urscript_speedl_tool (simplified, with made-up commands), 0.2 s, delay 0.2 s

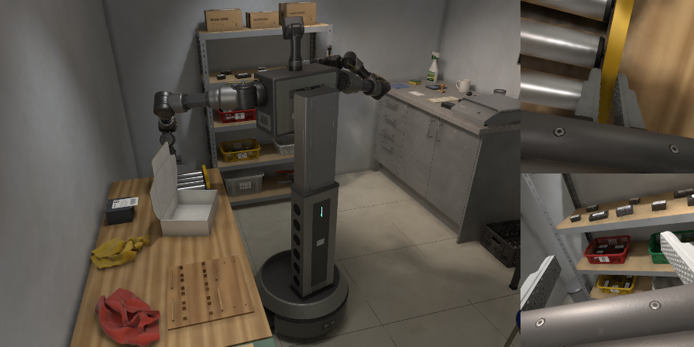R 306 430 2394, -53 7 84, 85 3 53, 110. L -496 897 1774, 8 93 -36, -97 0 -23, 15. Base. Camera 964, -2 45 90, 100 4 0

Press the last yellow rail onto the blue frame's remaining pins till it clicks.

right: speedl(in_tool([0.000, 0.000, 0.000, 0.00, 0.00, 0.00]), a=5)
right: rq_move(0)
left: speedl(in_tool([-0.002, 0.000, 0.005, -0.01, 0.03, 0.00]), a=5)
left: rq_move(192)
set_base([0.000, 0.000, 0.00])
